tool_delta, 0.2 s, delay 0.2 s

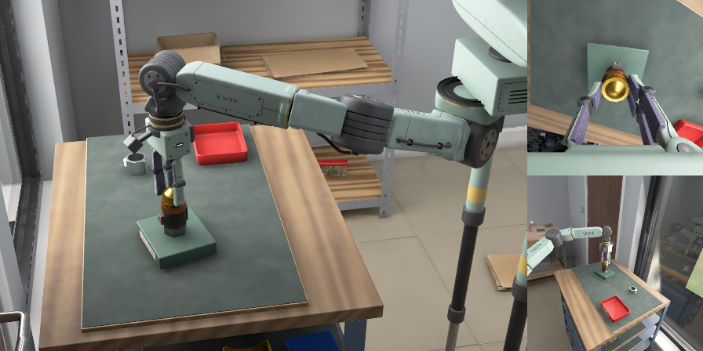R -180 845 1305, 0 100 0, -54 0 84, 41. Camera 985, 0 53 85, 100 0 0

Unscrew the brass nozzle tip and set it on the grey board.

R500500501500500396490
